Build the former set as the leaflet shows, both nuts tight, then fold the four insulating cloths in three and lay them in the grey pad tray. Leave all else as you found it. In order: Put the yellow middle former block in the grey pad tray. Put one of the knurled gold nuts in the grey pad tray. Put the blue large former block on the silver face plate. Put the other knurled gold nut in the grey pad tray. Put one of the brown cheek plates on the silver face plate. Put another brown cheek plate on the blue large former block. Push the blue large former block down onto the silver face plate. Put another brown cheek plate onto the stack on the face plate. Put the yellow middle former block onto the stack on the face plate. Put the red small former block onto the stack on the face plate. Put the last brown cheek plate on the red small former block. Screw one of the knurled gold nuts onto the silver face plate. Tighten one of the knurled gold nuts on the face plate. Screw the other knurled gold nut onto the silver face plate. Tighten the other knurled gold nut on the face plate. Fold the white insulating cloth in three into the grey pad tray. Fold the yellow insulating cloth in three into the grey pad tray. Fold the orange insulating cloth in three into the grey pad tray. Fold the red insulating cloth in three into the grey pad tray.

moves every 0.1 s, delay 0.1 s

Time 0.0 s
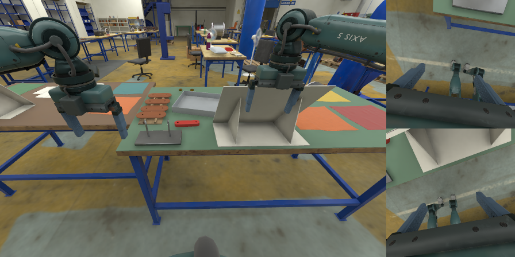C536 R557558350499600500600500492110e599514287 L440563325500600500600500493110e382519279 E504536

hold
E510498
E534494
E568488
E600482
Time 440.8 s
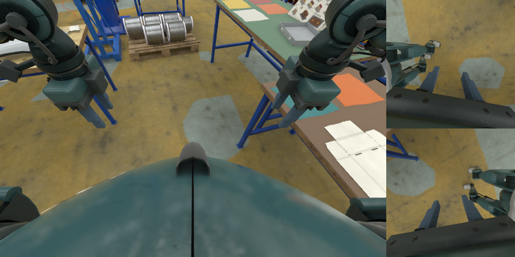C555 R554573308500600500500500400050e622529277 L444573308499600500499500600050e377519275 E500555

B548503475
B544503478
B540502480
B536501482
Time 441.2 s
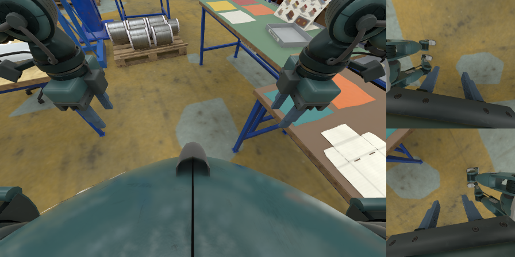C555 R554573308500600500500500400050e622529277 L444573308499600500499500600050e377519275 E500555

B531501484
B527502486
B522502488
B517501491
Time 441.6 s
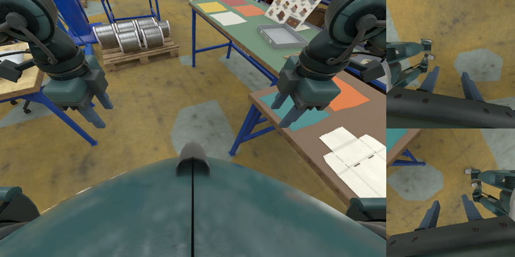C555 R554573308499600500500500400050e622529277 L444573308499600500499500600050e377519275 E500555

B513501493
B508500496
B504500498
B502501499
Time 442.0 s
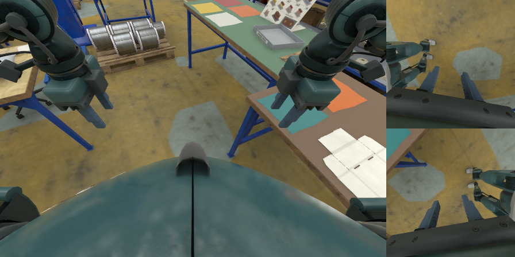C555 R554573309500600500500500400050e622529277 L444573308499600500499500600050e377519275 E500555

B505504497
B510507494
B515510492
B520512490
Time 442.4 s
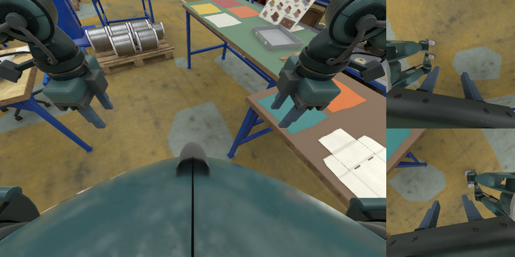C555 R554573309500600500500500400050e622529278 L444573308499600500499500600050e377519276 E500555

B524514487
B528517485
B532520483
B535522481
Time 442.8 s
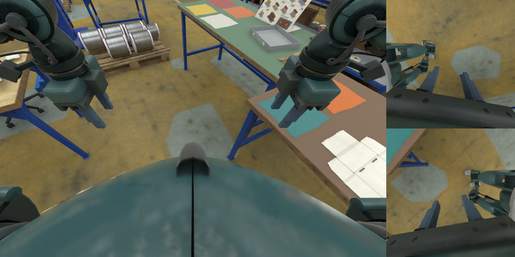C555 R554573309499600500500500400050e622529277 L444573308499600500499500600050e377519276 E500555

B538524479
B542526477
B546528476
B548529474
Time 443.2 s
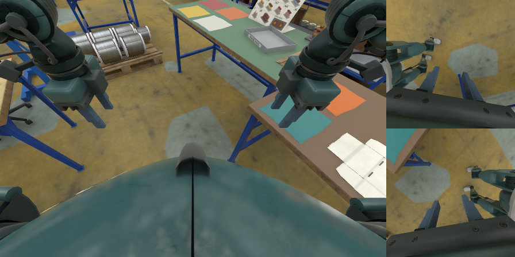C555 R554573309499600500500500400050e622529278 L444573309499600500499500600050e377519276 E500555

B551531473
B554533471
B555534470
B557534469
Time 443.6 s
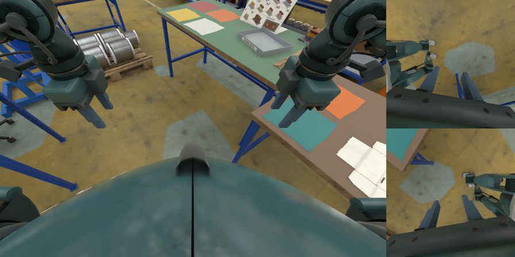C555 R554573309500600500500500400050e622529277 L444573308499600500499500600050e377519276 E500555

B559535468
B559536468
B560537468
B562537467
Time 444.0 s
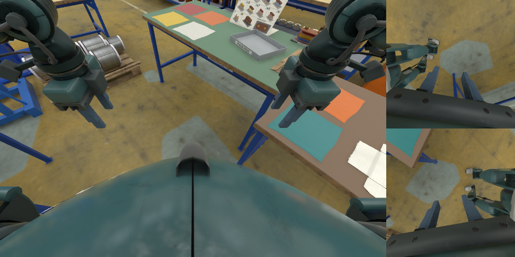C555 R554573309500600500500500400050e622529277 L444573308499600500499500600050e377519275 E500555

B562537467
B561537467
B561537467
B561536468
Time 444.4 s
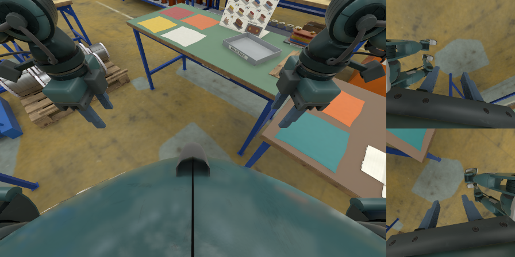C555 R554573309500600500500500400050e622529277 L444573308499600500499500600050e377519275 E500555

B560536468
B557535469
B555534470
B553532471
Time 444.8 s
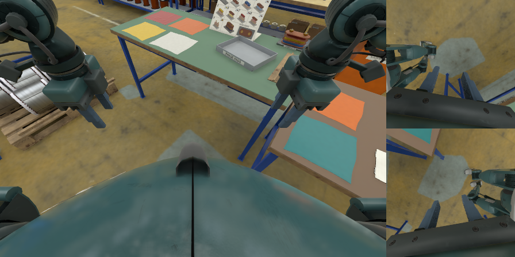C555 R554573308500600500500500400050e623529277 L444573308499600500499500600050e378519275 E500555

B552531472
B549530474
B546528476
B543526477
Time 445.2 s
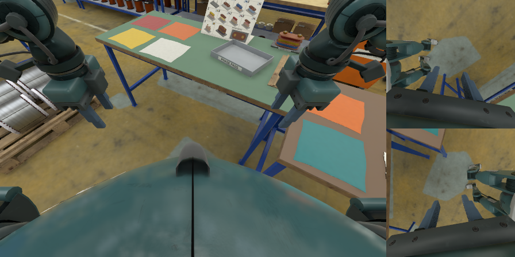C555 R554573308500600500500500400050e622529277 L444573308499600500499500600050e378519275 E500555

B539524478
B535522480
B532520483
B528518485
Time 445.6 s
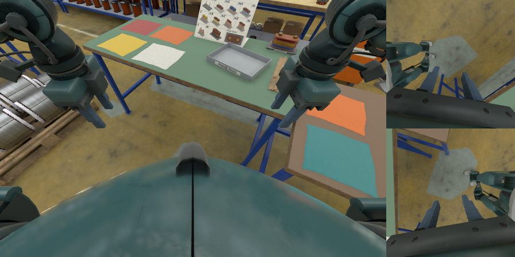C555 R554573309500600500500500400050e622529278 L444573308499600500499500600050e377519278 E500555

B524515487
B520512489
B515510492
B511507494
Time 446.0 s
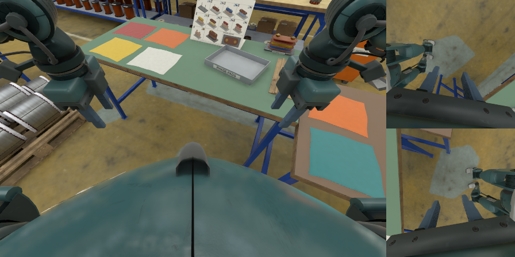C555 R554573308500600500500500400050e622529277 L444573308499600500499500600050e377519277 E500555

B506504497
hold
B501502499
B503504498
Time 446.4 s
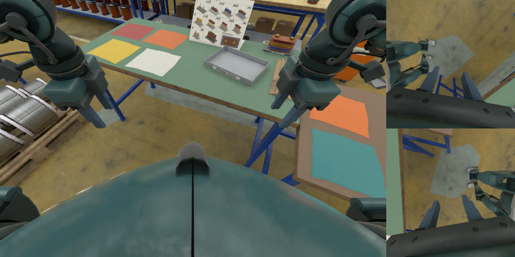C555 R554573308500600500500500400050e623529277 L444573308499600500499500600050e378519275 E500555

B505507497
B507510495
B509513494
B511516493
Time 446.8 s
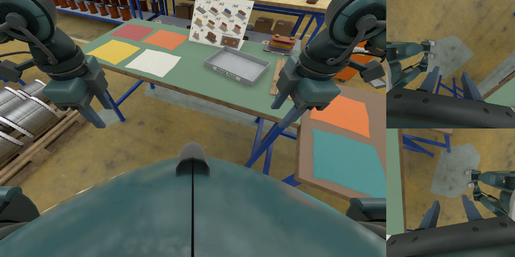C555 R554573309500600500500500400050e622529277 L444573308499600500499500600050e377519275 E500555

B513518492
B515520491
B516523490
B517525489
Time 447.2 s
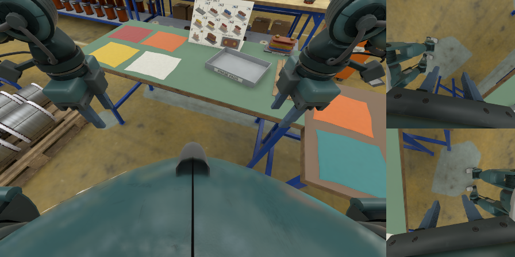C555 R554573309500600500500500400050e621529278 L444573308499600500499500600050e376519277 E500555

B519527488
B521529487
B522530486
B523532485
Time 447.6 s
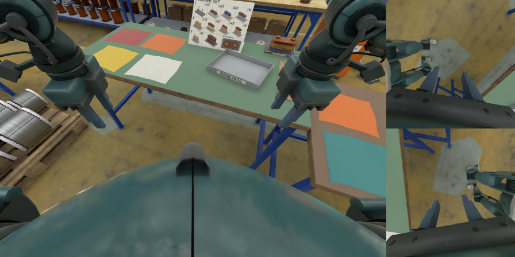C555 R554573309500600500500500400050e622529277 L444573308499600500499500600050e377519275 E500555

B523533485
B524535484
B526536484
B527537483
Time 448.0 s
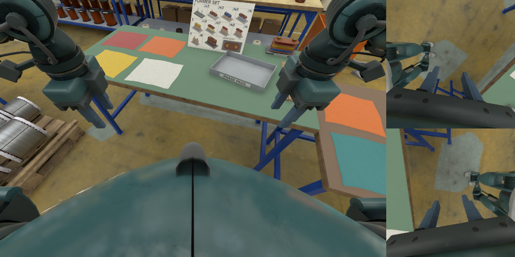C555 R554573309500600500500500400050e621529278 L444573308499600500499500600050e376519278 E500555

B527538483
B527538483
B527538482
B527538482
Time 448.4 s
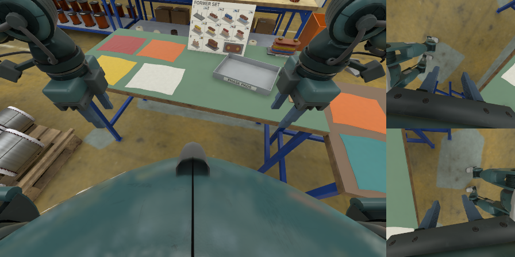C555 R554573309500600500500500400050e623529277 L444573308499600500499500600050e377519275 E500555

B527538483
B527538483
B527538483
B527537483
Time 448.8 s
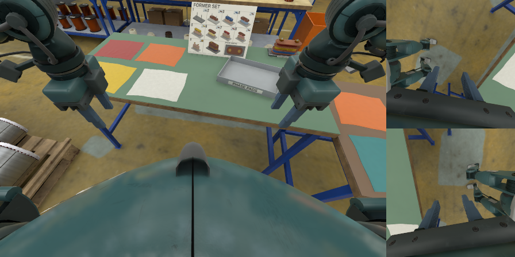C555 R554573309500600500500500400050e622529277 L444573308499600500499500600050e377519275 E500555

B526536483
B525535484
B524534485
B523532486
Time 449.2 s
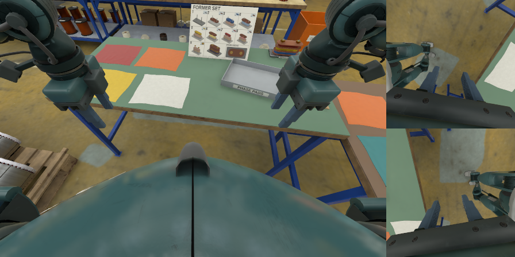C555 R554573309500600500500500400050e622529277 L444573308499600500499500600050e377519275 E500555

B521531486
B520529487
B519526488
B517524489
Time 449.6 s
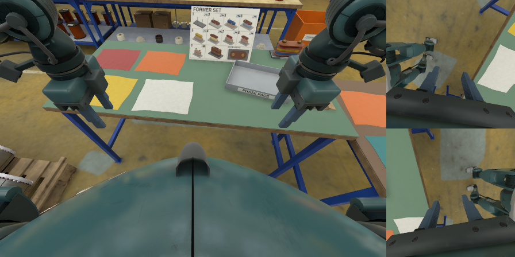C555 R554573309500600500500500400050e623529277 L444573308499600500499500600050e378519275 E500555

B516523489
B514520491
B512518492
B511515493
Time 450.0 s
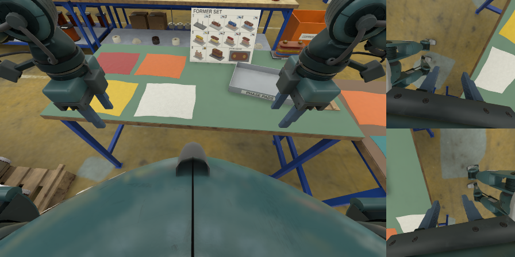C555 R554573309500600500500500400050e623529277 L444573308499600500499500600050e378519275 E500555

B509512494
B507510496
B505507497
B503504498
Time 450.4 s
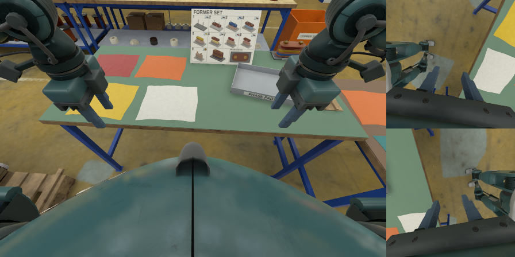C555 R554573309500600500500500400050e622529277 L444573308499600500499500600050e377519275 E500555

hold
hold
hold
hold
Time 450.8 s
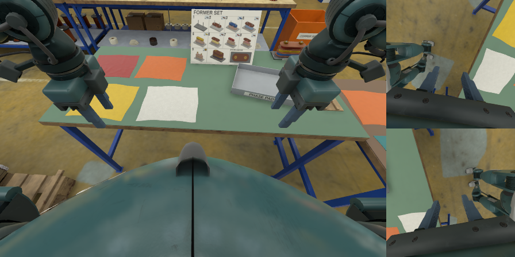C555 R554573309500600500500500400050e622529277 L444573308499600500499500600050e377519275 E500555

hold
B502502500
B508506499
B516513498
B524519498
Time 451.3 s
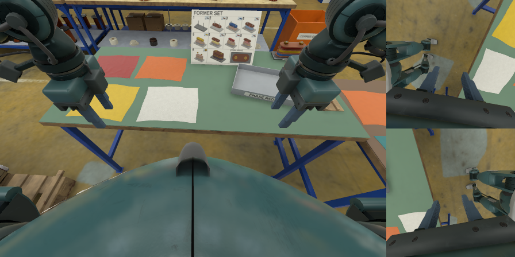C555 R554573309499600500500500400050e622529278 L444573309499600500499500600050e377519276 E500555

B530524497
B535528497
B539532496
B541534496
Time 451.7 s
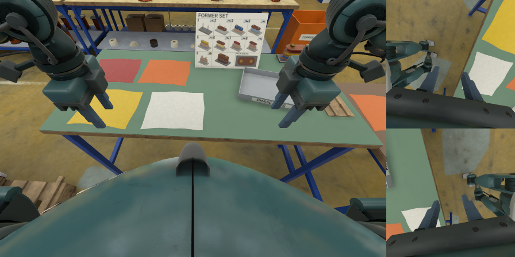C555 R554573309499600500500500400050e622529277 L444573308499600500499500600050e377519275 E500555

B542534496
B541533496
B539532496
B535528497
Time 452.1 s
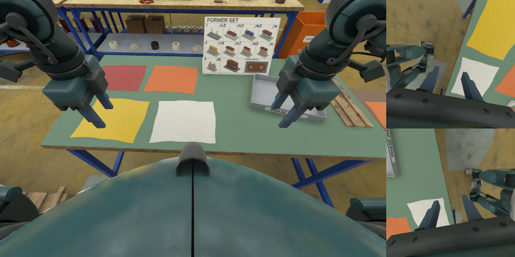C555 R554573309500600500500500400050e623529277 L444573308499600500499500600050e378519275 E500555

B530524497
B524519498
B517514498
B509507499
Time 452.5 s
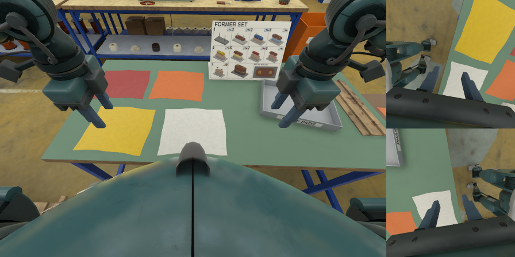C555 R554573308500600500500500400050e623529277 L444573308500600500499500600050e378519275 E500555

hold
hold
hold
hold
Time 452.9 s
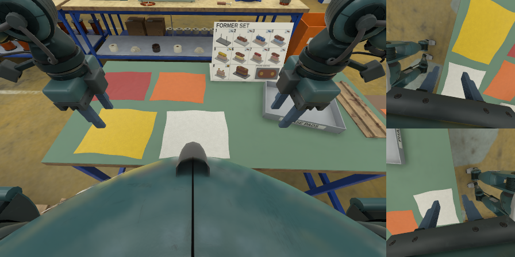C555 R554573309500600500500500400050e622529277 L444573308499600500499500600050e377519275 E500555

hold
R497506506 L504506506
R494514513 L509513514
R491521521 L512521522
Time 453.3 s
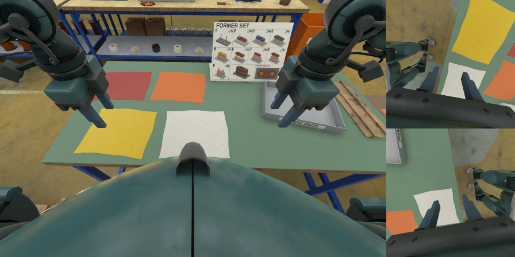C555 R554573309500600500500500400050e622529278 L445573309499600500499500600050e378519276 E500555

R489525526 L515525526
R488527527 L516527527500501500500
R488527526 L516526527
R488526526500501500500 L516526527
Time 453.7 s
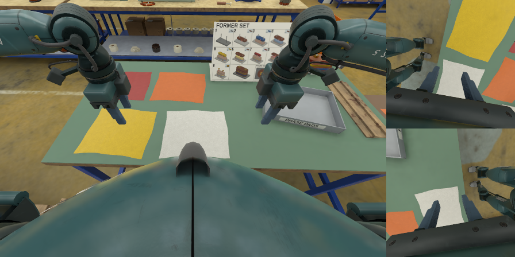C555 R549584320500600500500500400050e617533286 L451584320499600500500500600050e385522287 E500555

R488526527 L516527528
R487527527 L516527528e521508520
R488527527501500500500 L516527528501501499500
R488526527 L516526527
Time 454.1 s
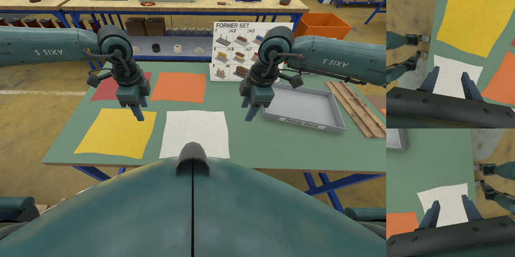C555 R544596332500600499499499400050e609538294 L458596332499600500500500600050e395526297 E500555

R488527527 L516526527
R488527527e477510515 L516527528
R488527527e475509515 L516527528
R488527526501501500500 L516527527500501499500
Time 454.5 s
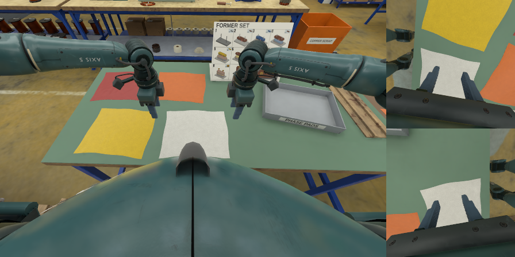C555 R539607342500600499499499400050e599543301 L465606343500600500501500600050e406532305 E500555

R489529523 L515528525
R492531518 L512531520
R494532513 L508532514
R497527507 L504527507
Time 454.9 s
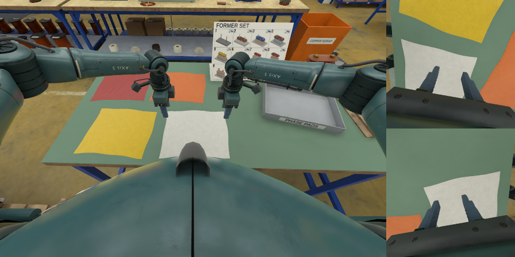C555 R534621354500600500498500400050e589550305 L472621355500600499502501600050e418541310 E500555

R499519502 L501519502
R500509500 L500510500
R500502500500500500500
R500500500 L500500500
